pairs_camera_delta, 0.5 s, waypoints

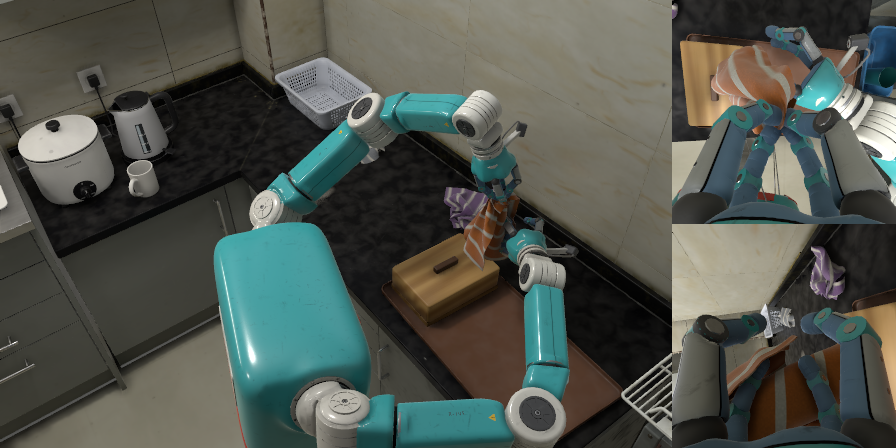R 410 14 1376, 5 -42 90, -67 66 34, 42, tips 0 -28 123, 27 0 123, 0 27 123, -27 0 123. L 342 -62 1248, 40 63 66, 91 -17 -39, 3, tips 0 5 122, 9 0 121, 0 -11 124, -6 0 122. Base. Camera 1259, -7 -72 -69

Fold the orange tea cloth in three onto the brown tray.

R: position x=-1 y=+0 z=+0 rotation rx=+0.4 ry=-2.4 rz=-2.6 grip=+1 thumb thumb_x=+0 thumb_y=+0 thumb_z=+0 index index_x=+0 index_y=+0 index_z=+0 middle middle_x=+0 middle_y=+0 middle_z=+0 ring ring_x=-1 ring_y=+0 ring_z=+0 | L: position x=+0 y=+0 z=+0 rotation rx=+0.0 ry=-0.1 rz=-0.1 grip=-3 thumb thumb_x=+0 thumb_y=-30 thumb_z=-29 index index_x=-39 index_y=+0 index_z=-42 middle middle_x=+0 middle_y=+45 middle_z=-51 ring ring_x=+39 ring_y=+0 ring_z=-46 | base forward=+0 left=+0 turn_left=+0.0
